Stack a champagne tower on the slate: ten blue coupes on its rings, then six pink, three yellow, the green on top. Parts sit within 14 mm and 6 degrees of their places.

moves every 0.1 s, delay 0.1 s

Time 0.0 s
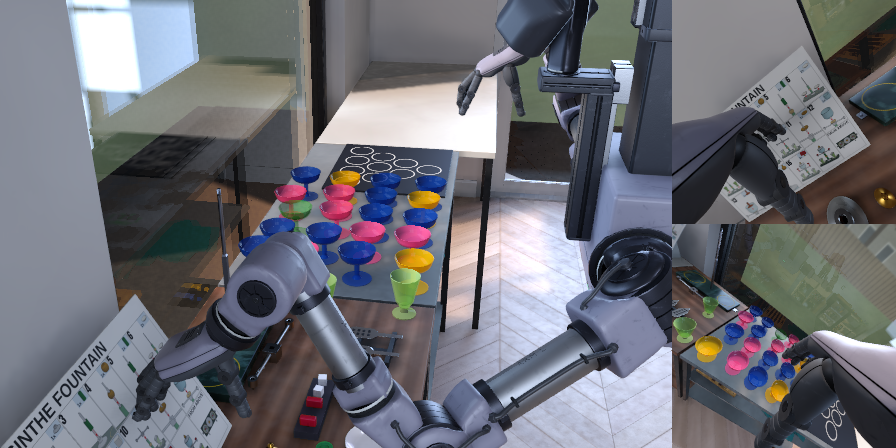C526 R581611606500600500402500520096t515488623i526605624m505606625r484606622l460602603e638621644 L457651429500600500598500480096t515512623i526395624m505394625r484394622l460398603e530667425

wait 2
Rr501490501l500498501
Rr504458494l505476507
Rr505437467l511447495
Rr504449447l512439467
Rr501477457l507461453
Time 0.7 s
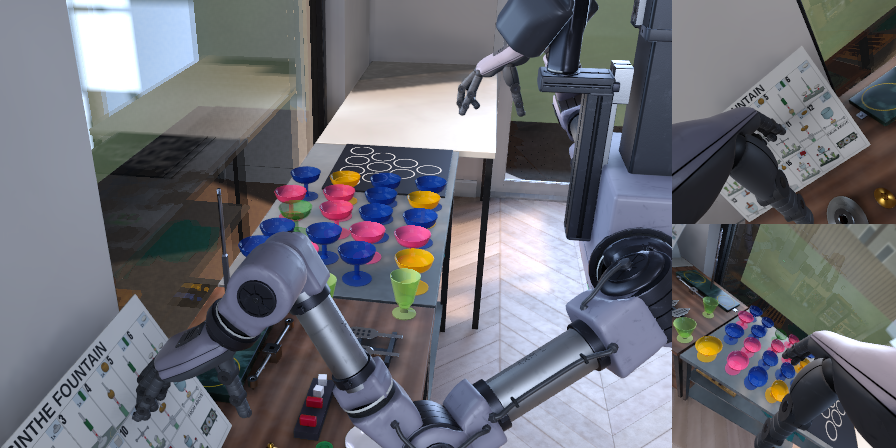C526 R581611606500600500402500520096t515488623i526605624m505606625r488563614l466575610e638621644 L457651429500600500598500480096t515512623i526395624m505394625r484394622l460398603e530667425

Rr500496479l502489465
Rr500499493l499502485
Rr500500495l500501494
R500499500e500499500 L500499500
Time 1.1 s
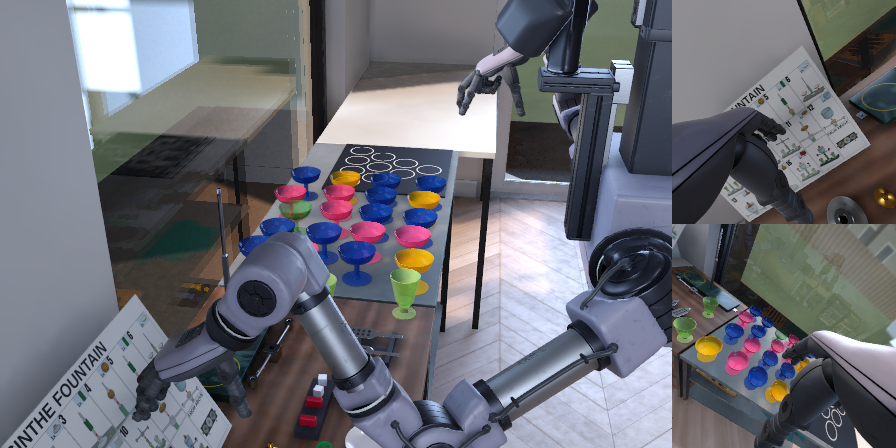C526 R581611606500600500402500520096t515488623i526605624m505606625r489539569l473538562e638621644 L457651429500600500598500480096t515512623i526395624m505394625r484394622l460398603e530667425

R500496500e500496500 L500496500
R500492500r500500499e500492500 L500492500e500492500
R500488500e500488500 L500488500e500488500
R500485500e499485500 L500485500e500485500
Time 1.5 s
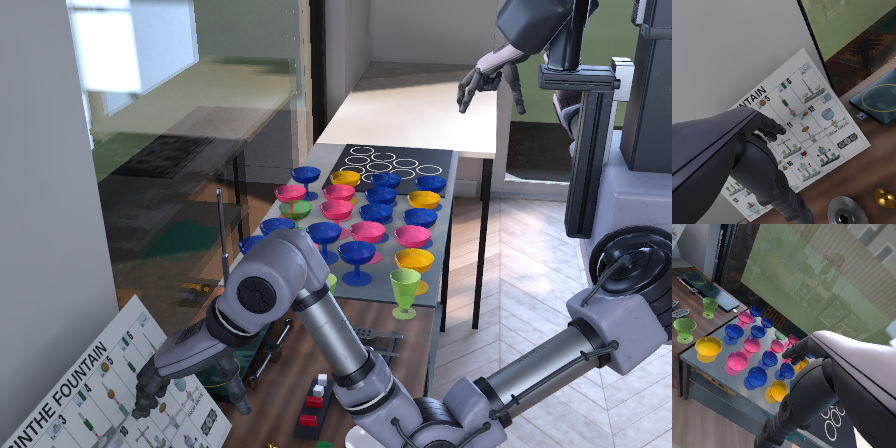C526 R582609606500600500402500520096t515488623i526605624m505606625r489540567l473537560e638620644 L457650429500600500598500480096t515512623i526395624m505394625r484394622l460398603e530665425

R500480500e505478499 L500481500e500481500
R499477500e519468496 L500478500e500478500
R500474500e533459491 L500475500e499475501
R500474499e530460491 L500474500e498475501
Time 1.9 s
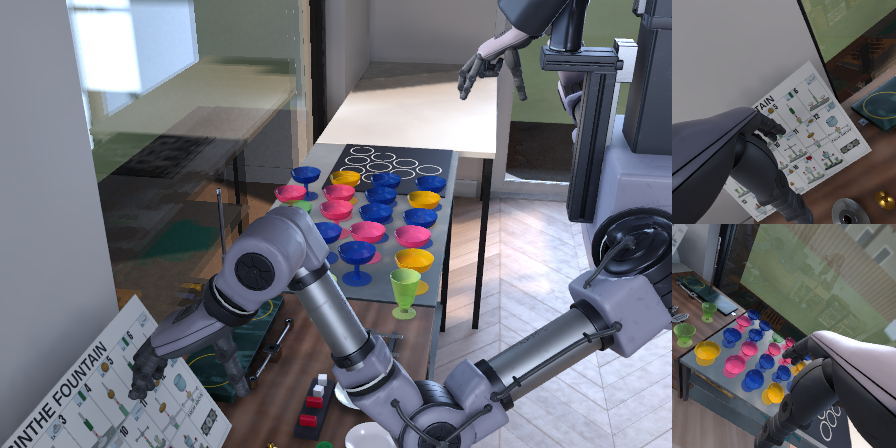C526 R581601606500600500402500520096t515488623i526605624m505606625r489540566l473537560e642611643 L457642429500600500598500480096t515512623i526395624m505394625r484394622l460398603e530657425

R500476499e515469495 L500476500e498477501
R499477499e504476499 L500477500e499478501
R499478500e497480501 L500479500e500479500
R500479500e495481502 L500479500e501479500
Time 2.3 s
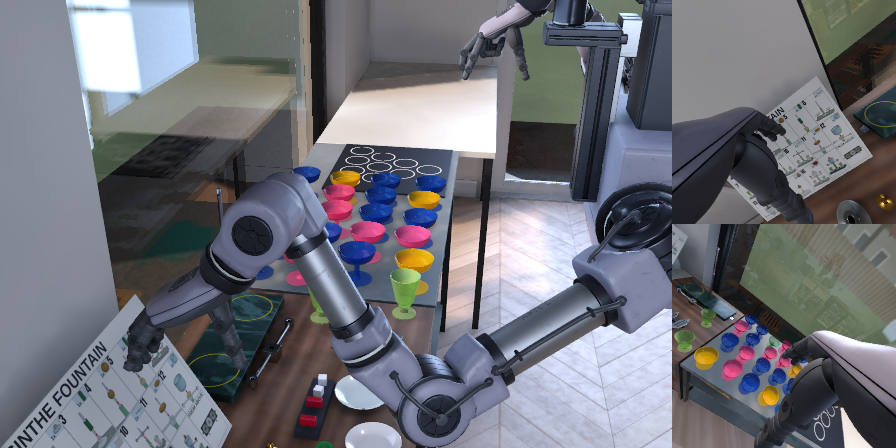C526 R582591606500600500402500520096t515488623i526605624m505606625r489540566l473537560e650596641 L457631429500600500598500480096t515512623i526395624m505394625r484394622l460398603e529647426

R500478500e499478500 L500478500e500478500
R500479500e498480501 L500479500e500479500
R500479500e501478500 L500479500e500479500
R500479500e500479500 L500479500e500479500
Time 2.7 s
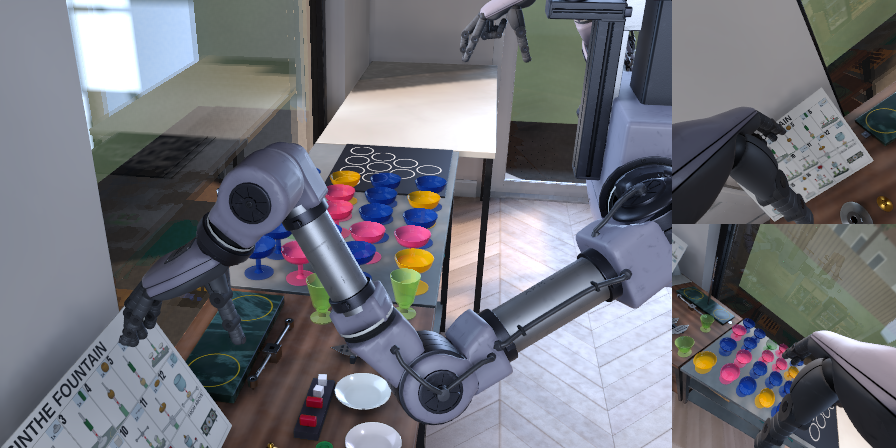C526 R581582606500600500402500520096t515488623i526605624m505606625r489540566l473537560e650588641 L457623429500600500598500480096t515512623i526395624m505394625r484394622l460398603e529638426

R500479500e499479500 L500479500e500479500
R500478500e502477499 L500478500e500478500
R500478500e502477499 L500478500e500478500
R500479500e499480501 L500479500e500479500
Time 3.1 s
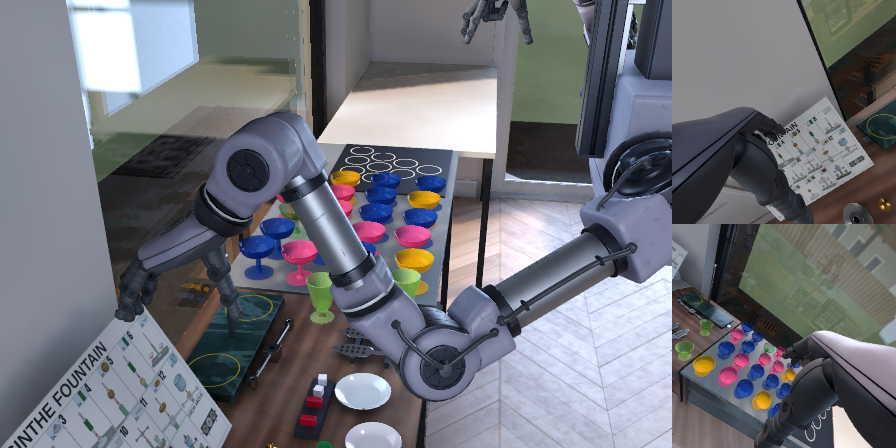C526 R581573606500600500402500520096t515488623i526605624m505606625r489540566l473537560e650579641 L457614429500600500598500480096t515512623i526395624m505394625r484394622l460398603e529629426

R500479500e496482502 L500480500e500479500
R500480500e496481502 L500479500e500479500
R500480500e497481501 L500480500e500480500
R500479500e502477499 L500479500e500479500
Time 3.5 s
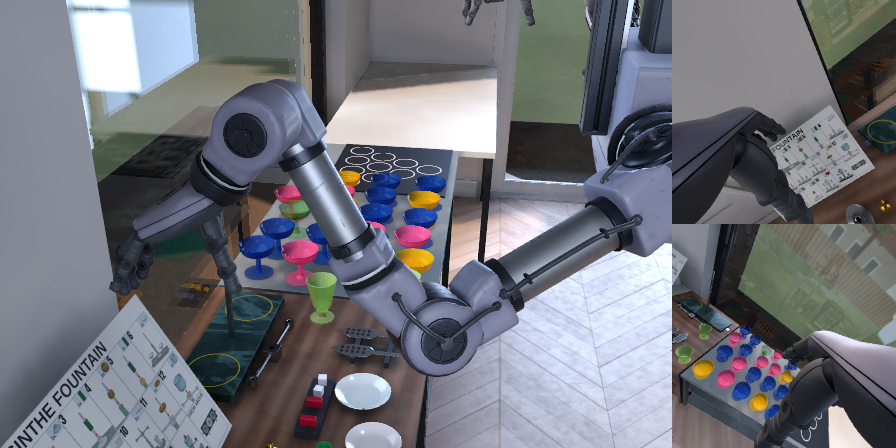C526 R581564606500600500402500520096t515488623i526605624m505606625r489540566l473537560e649570641 L457605429500600500598500480096t515512623i526395624m505394625r484394622l460398603e529621426

R500479500e502477499 L500479500e500479500
R500480500e499480501 L500480500e500480500
R500479500e500479500 L500479500e500479500
R500478500e503477499 L500479500e500479500
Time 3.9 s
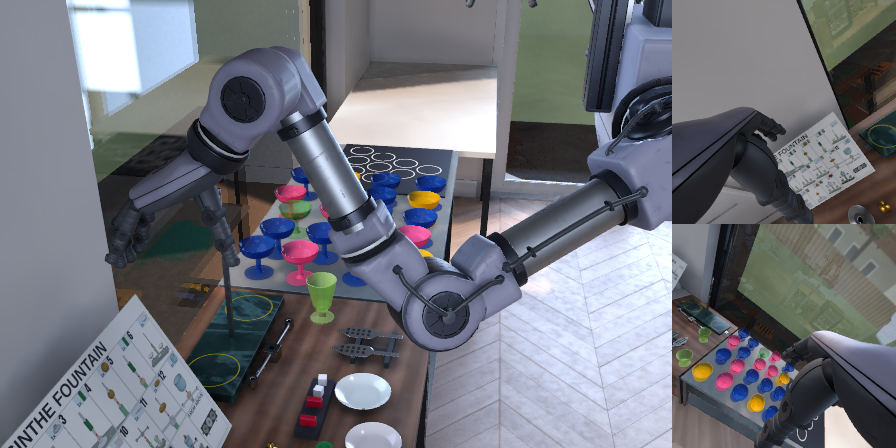C526 R581556606500600500402500520096t515488623i526605624m505606625r489540566l473537560e649561641 L457596429500600500598500480096t515512623i526395624m505394625r484394622l460398603e529612426

R500478500e503476499 L500478500e500478500
R500479500e499479500 L500478500e500478500
R500480500e497481501 L500480500e500479500
R500480500e495483502 L500481500e501480500
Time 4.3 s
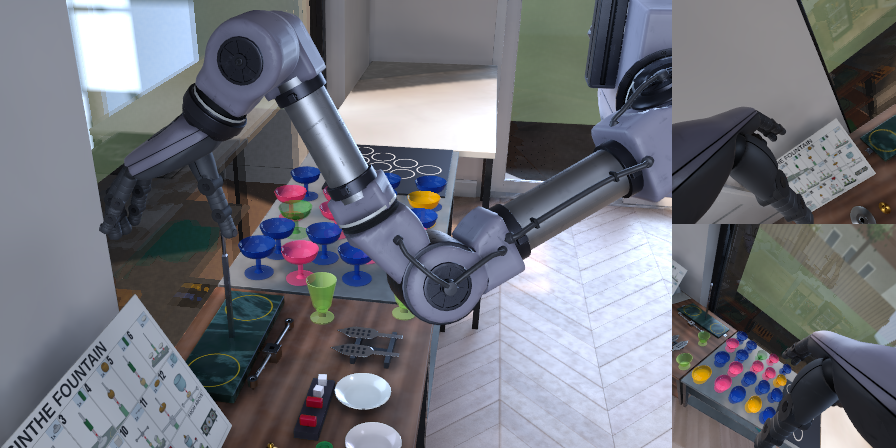C526 R581547606500600500402500520096t515488623i526605624m505606625r489540566l473537560e650552641 L457587429500600500598500480096t515512623i526395624m505394625r484394622l460398603e529603426

R500479500e500478500 L500479500e500479500
R500479499e500478500 L500478500e500478500
R500478500e501477500 L500478500e500478500
R500479500e497481501 L500480500e500479500
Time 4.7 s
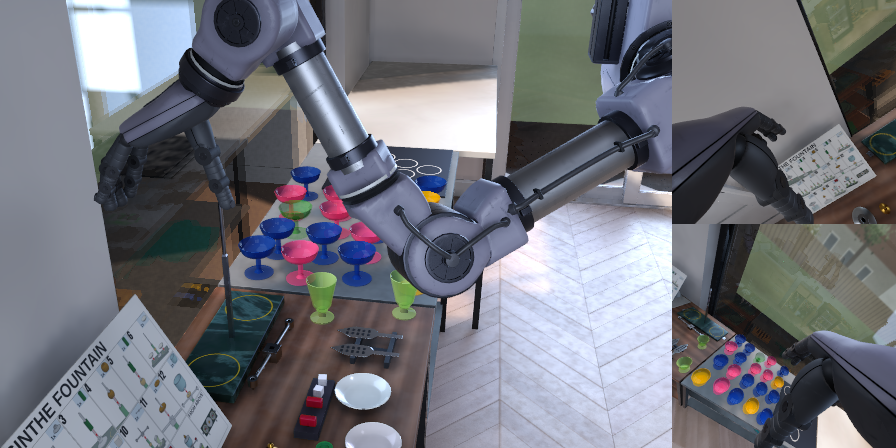C526 R582538606500600500402500521096t515488623i526605624m505606625r489540566l473537560e650544641 L457578429500600500598500480096t515512623i526395624m505394625r484394622l460398603e529594426

R500480500e493484503 L500480500e501480500
R500483500e476494508 L500483500e502482499
R499487500e460504511 L500486500e502485499
R499491500e473502506 L500491500e502490499
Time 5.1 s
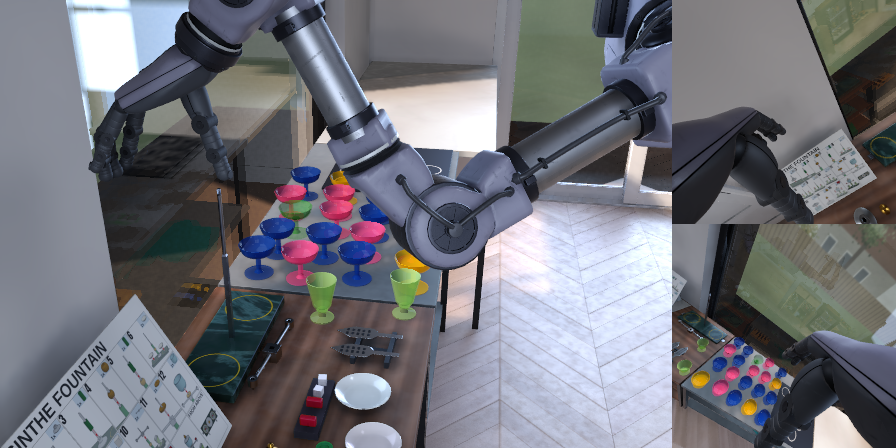C526 R582530606500600500402500521096t515488623i526605624m505606625r489540566l473537560e645538643 L457570429500600500598500480096t515512623i526395624m505394625r484394622l460398603e529586425

R500495500e493497501 L500495500e500494500
hold
hold
hold
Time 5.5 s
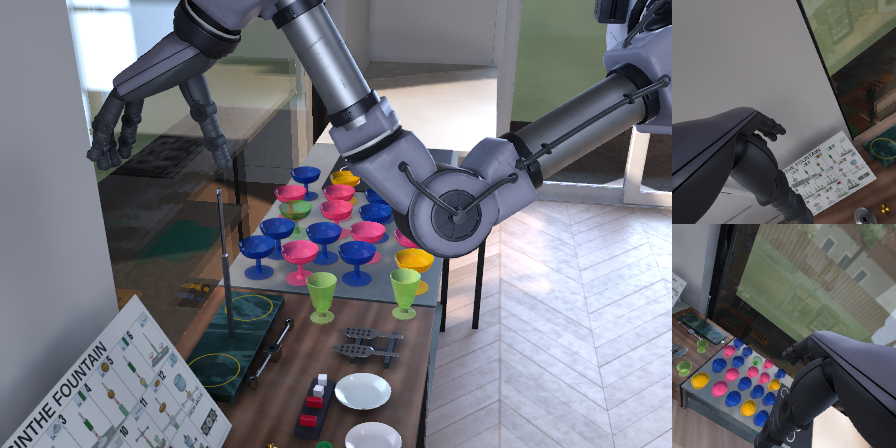C526 R581527606500600500402500520096t515488623i526605624m505606625r489540566l473537560e638538644 L457568429500600500598500480096t515512623i526395624m505394625r484394622l460398603e530583425

L500499500
hold
R497501500498500499500t500503501i500498501m500497500 L500500500499499501500
R489506500491500495500t500505501i500495501m500495500e500501500 L501501500497497503500
R480512501484500491500m500495500e490507502 L504503500496495506500
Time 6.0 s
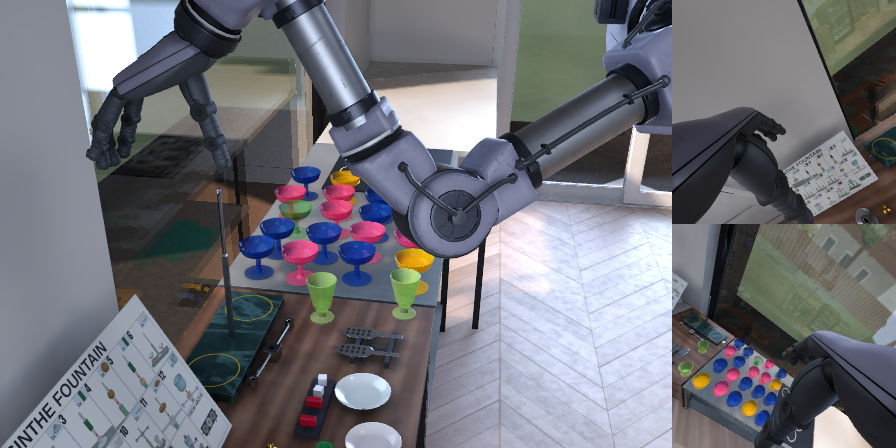C526 R580528606503600495402504520096t515490624i526603625m505604625r489540566l473537560e638538644 L457568429498600498598501481096t515512623i526395624m505394625r484394622l460398603e530584426

R471518501477501488500t500504501i500496500m500495500e486511502 L508504499494492508500
R466524500472502486500t500507501i500497500e488514502 L511505497492490509500
R464531501467505484500t500501500i500499500m500499500e485521501 L515505496491489510500
R463537500464507482500t500504500i500498500m500498500e481532501 L519505494491488510500
